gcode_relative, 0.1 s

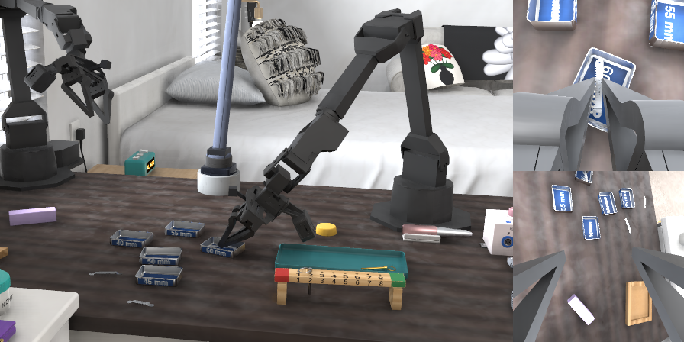R 313 -146 945, 34 46 -82, 92 0 39, 66. L 367 131 738, 10 -61 -79, -99 -16 0, 7. Camera 1508 486 1203, -93 -24 -26, -26 97 2

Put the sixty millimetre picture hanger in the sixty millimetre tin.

T2 G91 G1 X0.2 Y-0.4 Z-1.4 A-0.2 B-0.1 C0.0 S2.6
